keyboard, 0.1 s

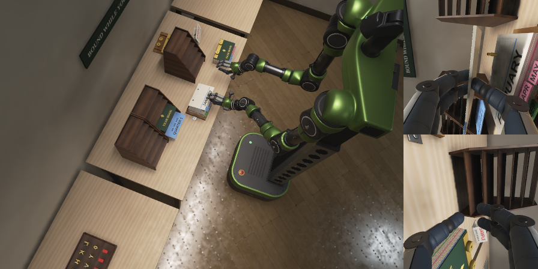R 235 1614 1051, -85 42 32, -40 -91 15, 18, tips 0 -18 145, 12 17 147, -12 17 146. L 167 1612 837, -93 5 36, 5 100 -1, 0, tips 0 7 144, 12 -7 146, -12 -7 146. Base. Camera 1723, 7 94 35, 100 -7 0

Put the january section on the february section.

L> f6 l1
